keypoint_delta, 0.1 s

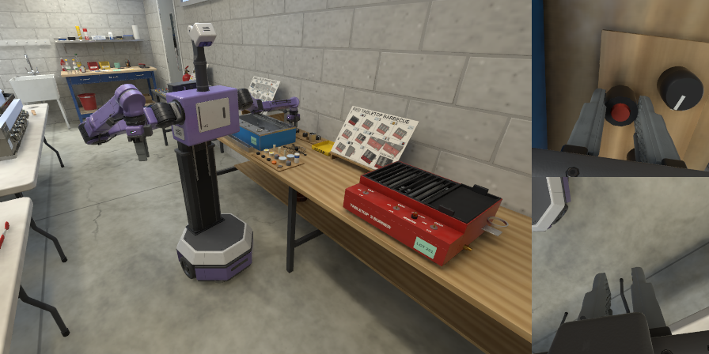R -456 394 937, 0 100 0, 15 0 -99, 24. L 206 666 2074, 1 100 0, 84 -1 54, 31. Base. Camera 710, -1 46 89, 100 1 0

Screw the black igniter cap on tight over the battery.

R500500499499500501499501501 L503446492494500499505499503 B500500500
